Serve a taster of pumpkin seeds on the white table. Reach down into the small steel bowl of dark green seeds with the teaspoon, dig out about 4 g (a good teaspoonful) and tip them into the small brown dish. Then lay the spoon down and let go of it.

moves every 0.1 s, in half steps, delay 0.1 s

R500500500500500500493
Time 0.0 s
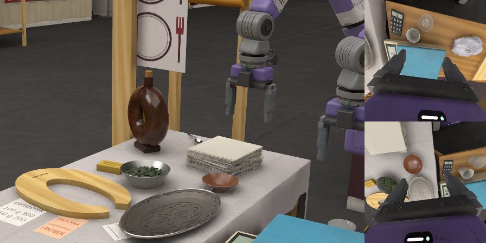C515 R549593623500600500586500449094e591486662 L595598557500600500586500449094e656505583

R501502506500502500500
R500504514500506500486
R501506532500512498500
R504510550500520498493
R506516570500530498500
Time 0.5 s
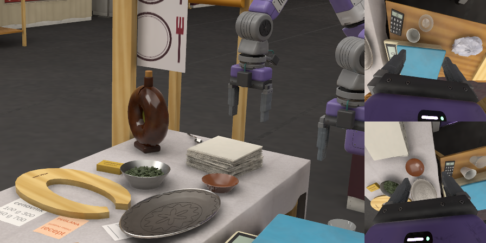C515 R549594628501600500583499444074e591486663 L595598557500600500586500449094e656505583

R507520588499540496493
R505522601499546494500
R504524605499550494493
R504524605501554496500
R504524605501556496493
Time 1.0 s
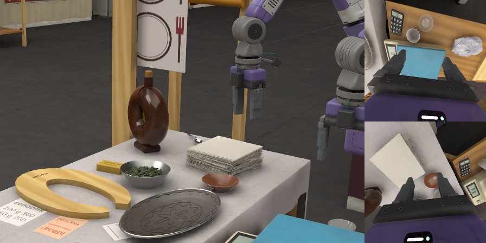C515 R550600653505600498553496415059e594485670 L595598557500600500586500449094e656505583

R499524604499558494500
R495526604499558494493
R491528605501558494500
R489528603501560494495
R485528602499560494500
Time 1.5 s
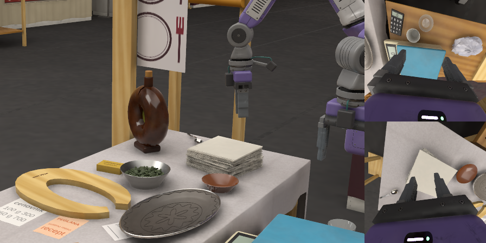C515 R549607682508600494500494400040e589488675 L595598557500600500586500449094e656505583

R480530601499558496500
R474532600501558496500
R470534596501558494500
R463536593499558494500
R456538591499558496500
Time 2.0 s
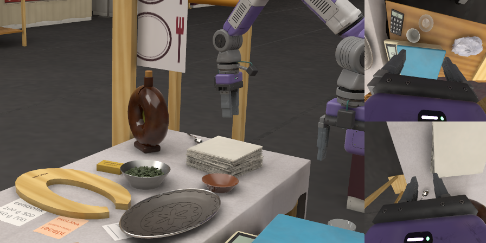C515 R542616709509599489446496416040e576500681 L595598557500600500586500449094e656505583

R450540586499554496500
R443542581501552496500
R435542574501550496500
R430542565499546496500
R436538551500536498500
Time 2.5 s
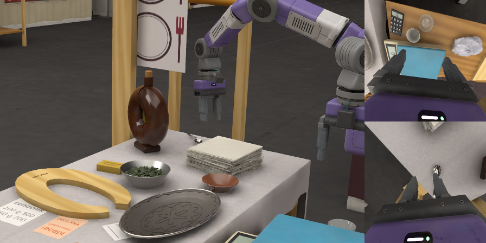C515 R527627731507599484412499452040e564525692 L595598557500600500586500449094e656505583

R447530535502524500500
R465520518502514500500
R479512508
R490504504500500502500
R496500501
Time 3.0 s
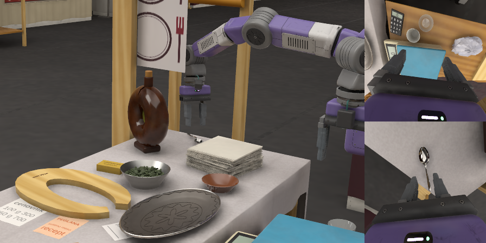C515 R517633738506598484405501467040e562545699 L595598557500600500586500449094e656505583

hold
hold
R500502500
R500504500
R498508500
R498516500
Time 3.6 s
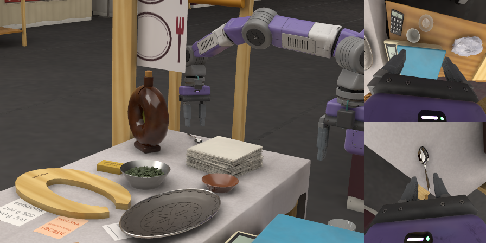C515 R516634738506598484406500467040e562545700 L595598557500600500586500449094e656505583

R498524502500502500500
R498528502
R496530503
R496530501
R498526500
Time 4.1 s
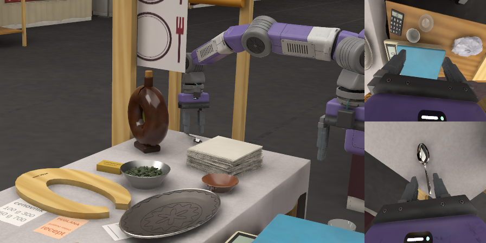C515 R516641739506598484405500468040e562551701 L595598557500600500586500449094e656505583

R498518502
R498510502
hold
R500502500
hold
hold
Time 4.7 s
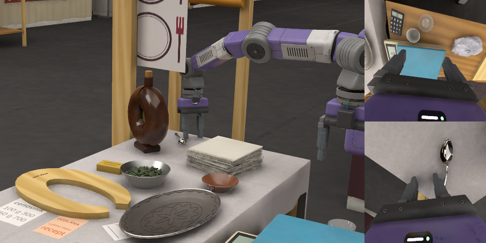C515 R515644739506598484405500468040e562556702 L595598557500600500586500449094e656505583

R500494500
R500488500
R496476499
R488468498501502504488
R464476494504502510500
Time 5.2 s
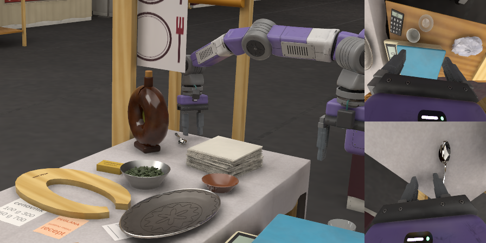C515 R514640739505599484405500468040e562554702 L595598557500600500586500449094e656505583

R441492490506502513500
R446512491504502513500
R465524496504502510500
R486526498
R494522499
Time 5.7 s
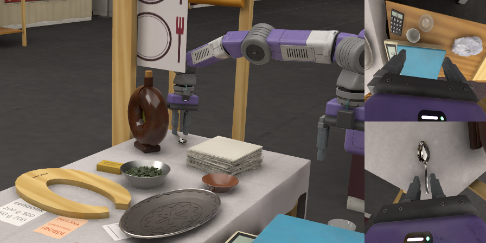C515 R504642737496599488405492470028e562557701 L595598557500600500586500449094e656505583

R498516500
R500510500
hold
hold
hold
R500506502498500500472
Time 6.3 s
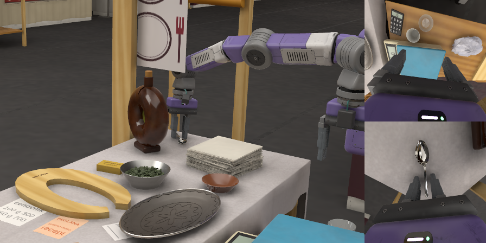C515 R503644737495599488405492470028e562561701 L595598557500600500586500449094e656505583

hold
R500506502500500502500
hold
R495504497
hold
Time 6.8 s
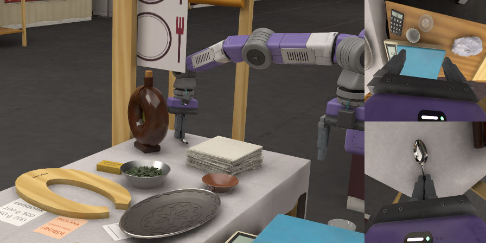C515 R503644737495599488405491470007e562560702 L595598557500600500586500449094e656505583

hold
hold
R502500500
R508496499
R520486501
R533474503500498500500
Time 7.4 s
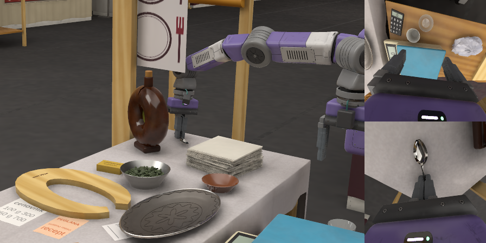C515 R504644737495599487405491470006e562558701 L595598557500600500586500449094e656505583

R550460498502488502500
R564452493505478503500
R570444480505468503500
R574440467505460505500
R566440448505454505500
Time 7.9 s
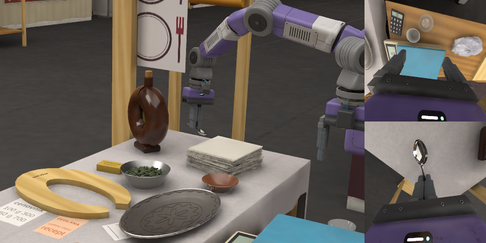C515 R518633735493599489411489455006e563532696 L595598557500600500586500449094e656505583

R556444434507454505500
R537452419507452507500
R521458409507450507500
R508466403507448507500
R496474401507448507500
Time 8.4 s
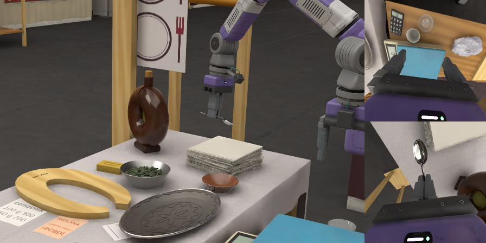C515 R531619717490599493440488421006e574505687 L595598557500600500586500449094e656505583

R485480401507446507500
R477484400508446509500
R471488399508446509500
R467492400508446509500
R463494403508446509500
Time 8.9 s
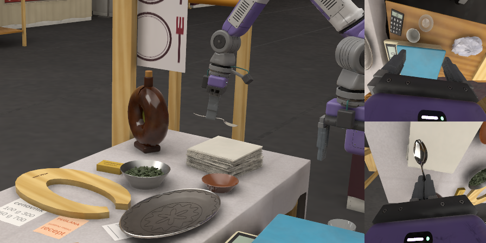C515 R527614689486599494488492401006e579497677 L595598557500600500586500449094e656505583

R461498403508444509500
R457500404508444509500
R456502406508446509500
R452504407508446509500
R450506407508446511500
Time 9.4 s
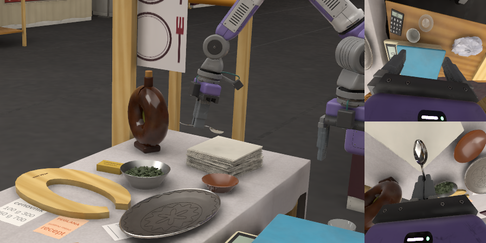C515 R516613663481598492540500408006e575498668 L595598557500600500586500449094e656505583

R450506407506446511500
R448506409506448509500
R446508410508450509500
R447510412508450509500
R447512412508452509500
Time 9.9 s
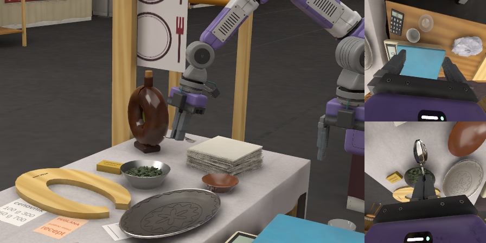C515 R502615637478597488579511439006e568507658 L595598557500600500586500449094e656505583

R445512412506454509500
R443512414506458509500
R444514420505460507500
R454512435503468506500
R465510451503478506500
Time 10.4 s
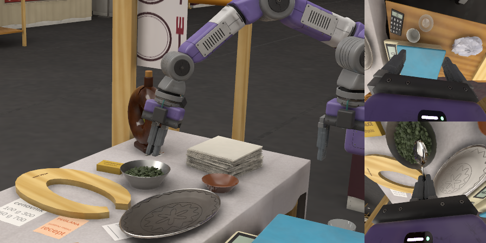C515 R487618614477596485596520478006e560524648 L595598557500600500586500449094e656505583

R479506469503486504500
R489504484500492502500
R493502493
R498500498
hold
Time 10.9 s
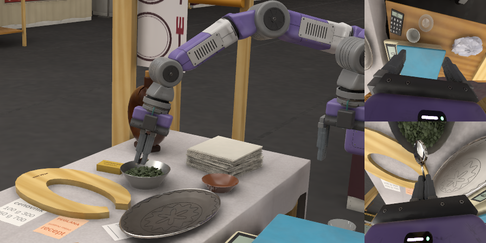C515 R481620606476596483597522491006e558534644 L595598557500600500586500449094e656505583

hold
R500500500498500500500
R500500500492498501500
R500500500484498501500
R500500502478500502500
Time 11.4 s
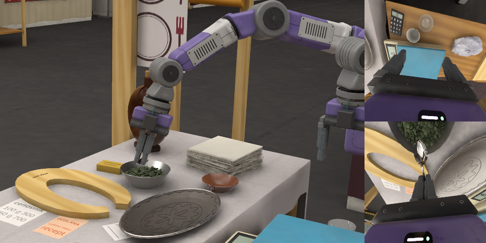C515 R481620606476595480597523491006e558533645 L595598557500600500586500449094e656505583

R500500502472502503500
R500500502470500501500
R501500504470500501500
R501500504470500501500
R501504506470500503500
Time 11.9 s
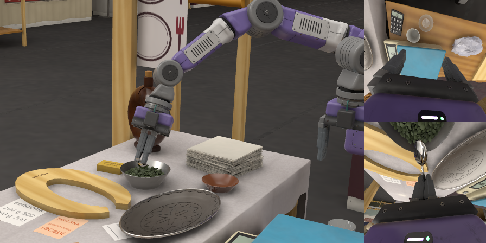C515 R481620606475587458597521485006e556533658 L595598557500600500586500449094e656505583

R502510510472500503500
R500516514
R500522514
R501522516504500499500
R502522522508500499500
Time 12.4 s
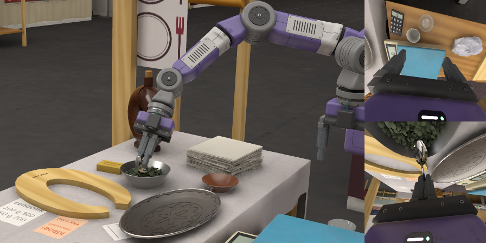C515 R482624609474578443596519481006e554539671 L595598557500600500586500449094e656505583

R502522522512500500500
R502524522516500499500
R502522522522500498500
R502522524528500497500
R502518526532500497500
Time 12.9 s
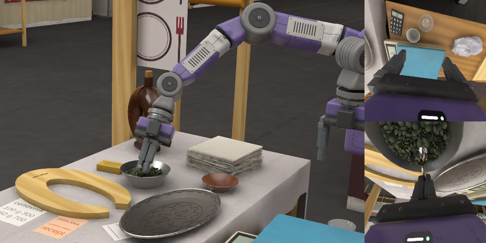C515 R482630615474585453597521484006e554538667 L595598557500600500586500449094e656505583

R502512526532500499500
R501504518532500499500
R499500508532500497500
R500498500532500499500
R500498498530500499500
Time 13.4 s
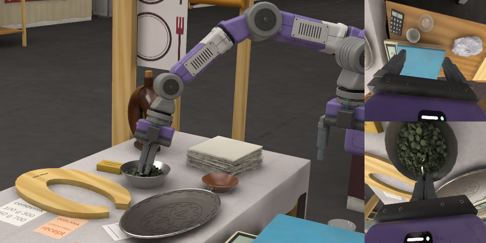C515 R482632620476595480597522491006e555536653 L595598557500600500586500449094e656505583

R499496496530500499500
R499496496532500499500
R501494496530500497500
R499494496524500498500
R500494498518500499500
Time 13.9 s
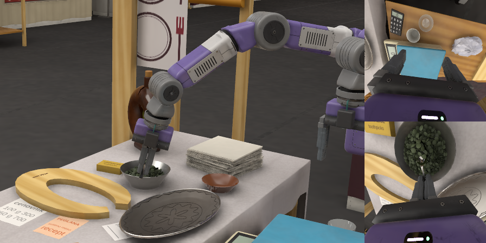C515 R482631620478597508597522497006e558540638 L595598557500600500586500449094e656505583

R500496500512500500500
R500498500
hold
hold
hold
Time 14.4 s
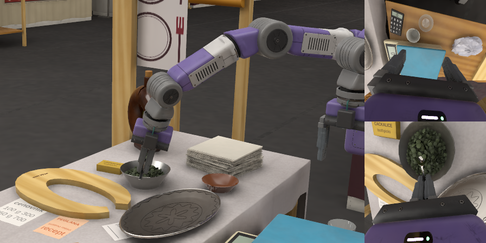C515 R482630619478596517597523499006e559543634 L595598557500600500586500449094e656505583

hold
hold
R504500499500504500500
R506498499500506500500
R512496498500510500500
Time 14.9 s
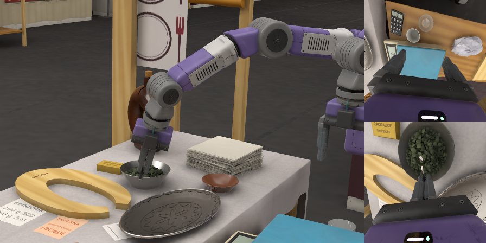C515 R483630619478596517597522498006e559543634 L595598557500600500586500449094e656505583

R518494499500514500500
R524492498500520500500
R526492498500526500500
R530494499500530500500
R534496498500534500500
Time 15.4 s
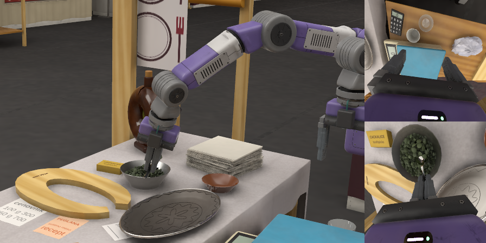C515 R488629619481596520596523483006e561538632 L595598557500600500586500449094e656505583

R535500500500536500500
R535502500500536500500e513488482
R535502500500534500500e511488482
R533504503500534500500e510490486
R531506503500536500500
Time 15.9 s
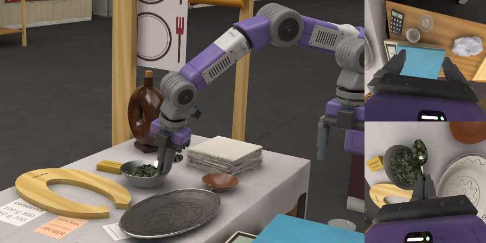C515 R497629619488596525585523453006e564534628 L595598557500600500586500449094e656505583

R533508503500536500500
R535508502500536500500
R533508503498534500500
R531510503498530498500
R529510503500528498500
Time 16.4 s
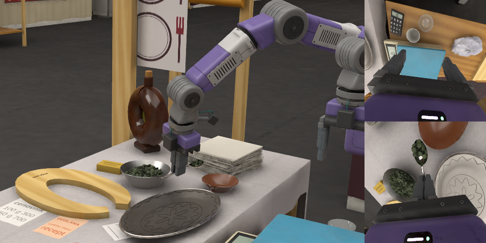C515 R506631619496596527564523427006e566532625 L595598557500600500586500449094e656505583

R525508502500524500500
R520506501500518500500
R514504502500510500500
R510504500500506500500
hold
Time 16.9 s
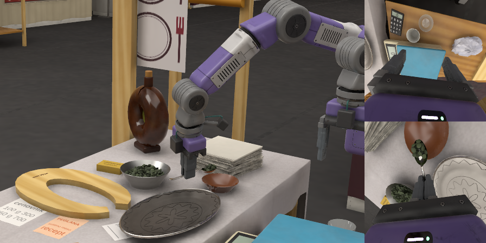C515 R512633620502596527549522416006e567530624 L595598557500600500586500449094e656505583

R500500500
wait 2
R500498500498500502500
R500498500495500509500
R500496500492500515500
R500494498490500522500
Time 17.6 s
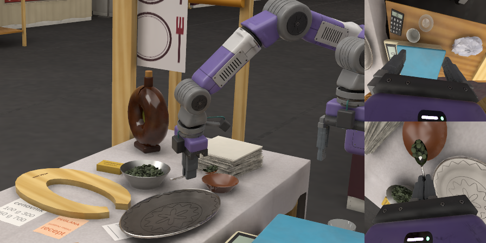C515 R513633620499597525547522415006e568528624 L595598557500600500586500449094e656505583

R500492498486500527500
R502492498485500531500
R502492502485500531500
R504492501485500531500
R506492501485500531500
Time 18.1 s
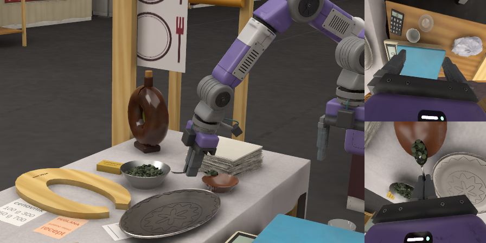C515 R513631620475596513541523412006e574517624 L595598557500600500586500449094e656505583

R508490501485500531500
R509486503485500533500
R509484505485500533500
R511482506485500531500
R511482506483500531500
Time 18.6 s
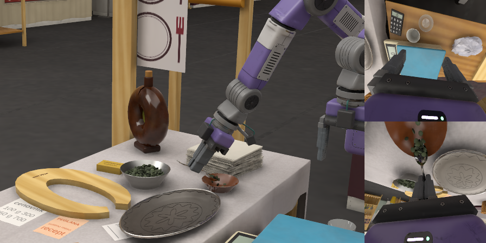C515 R515628621447585499535521409006e582512618 L595598557500600500586500449094e656505583

R513482506483500533500
R515484506485500533500
R515484508485500533500
R516484510485500531500
R516488510485500529500
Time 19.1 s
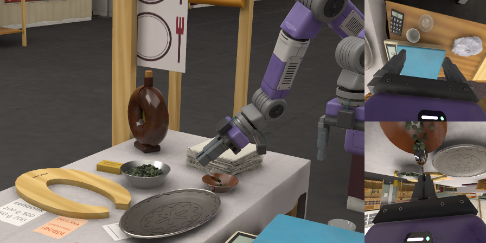C515 R519623623425565488529516406006e585516612 L595598557500600500586500449094e656505583

R513490508486500527500
R511494504491500520500
R506496501496500511500
R504498501
R500498502498500502500
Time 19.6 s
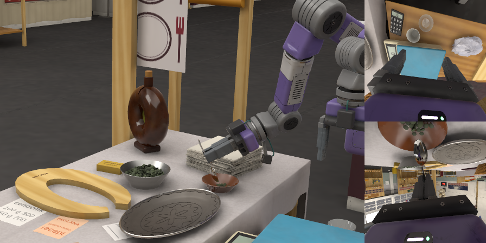C515 R523621624413547482526512404006e584524607 L595598557500600500586500449094e656505583

R500500500
hold
hold
Re480486526
Re460476553
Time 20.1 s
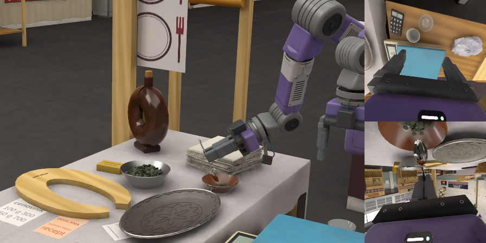C515 R523621625413546482526512404006e583525607 L595598557500600500586500449094e656505583

R498500500e456476564
Re458482566
Re460486566
Re463488567
Re465494567
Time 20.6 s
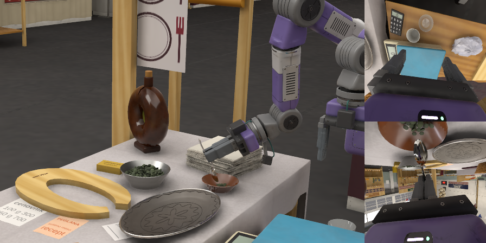C515 R523621625413546482526512404006e573520623 L595598557500600500586500449094e656505583

Re468498564
Re472500564
Re474504563
Re476508563
R500494500e484500551
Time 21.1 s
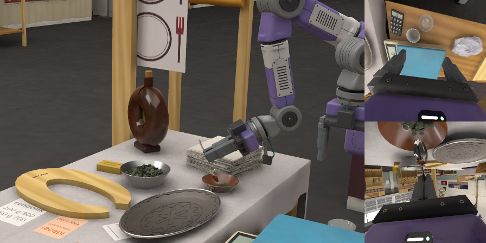C515 R523621625413546482526512404006e564520641 L595598557500600500586500449094e656505583

R500484502e499486531
R502466514497504494500
R504450538492514487500
R507446564489522484500
R508458586488524480500
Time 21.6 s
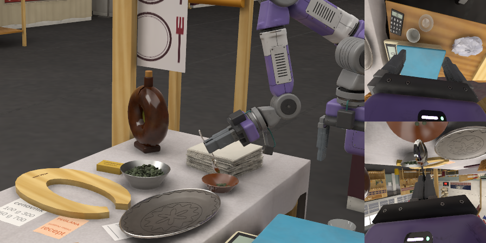C515 R523614628414549485522508403006e566512652 L595598557500600500586500449094e656505583

R506474598486526478500
R507486600486528476500
R508494598486528476500
R508498594486528478500
R505502592486528478500
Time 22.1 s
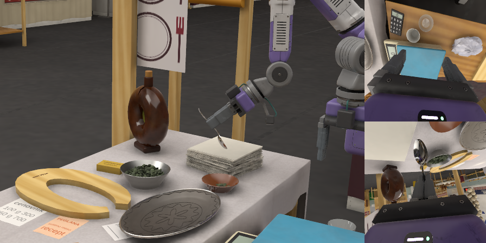C515 R525607654424565498497494400006e579495668 L595598557500600500586500449094e656505583

R505506590486526476500
R507510588486526476500
R504510586486528478500
R504512584486528478500
R504514584486526476500
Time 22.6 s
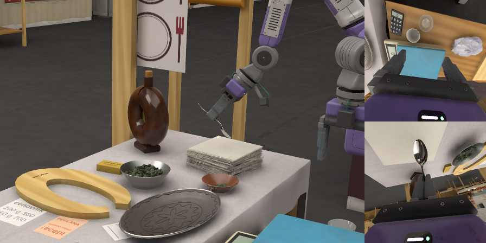C515 R527609678440580506469484406006e586491677 L595598557500600500586500449094e656505583

R502516585486526476500
R502518583488528478500
R502518583488528478500
R502520583486526478500
R500522585486528478500e492534558
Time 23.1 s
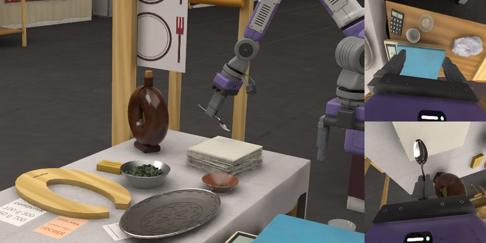C515 R527613701461592508443483420006e586494688 L595598557500600500586500449094e656505583

R498524584486528478500e482540548
R494526582486526478500e475548545
R490530585486528478500
R486536584486528478500
R477542581486526478500
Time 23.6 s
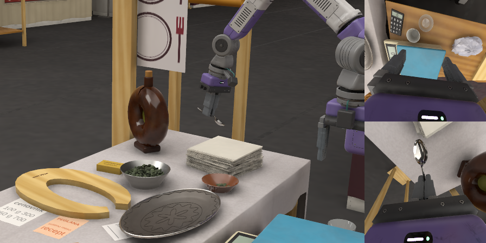C515 R526620724483599502421488440006e581506702 L595598557500600500586500449094e656504583

R466550565488526478500
R455558536489524482500
R454562514491520485500
R465558500494512491500
R476552490497506496500
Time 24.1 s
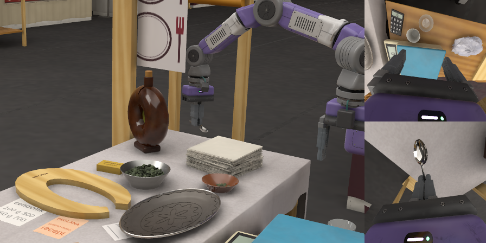C515 R517635738502600492408498460006e569536709 L595598557500600500586500449094e656504583

R489538494
R495524497
R498510500
R500504500500500500500
hold
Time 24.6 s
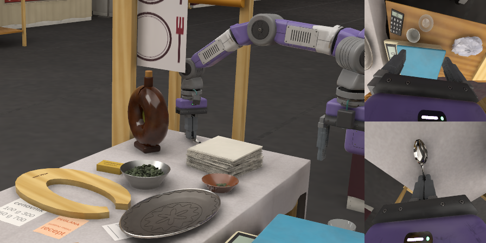C515 R513644736503599490407500463006e567547709 L595598557500600500586500449094e656504583

hold
R500500500500500500519
hold
hold
hold
hold
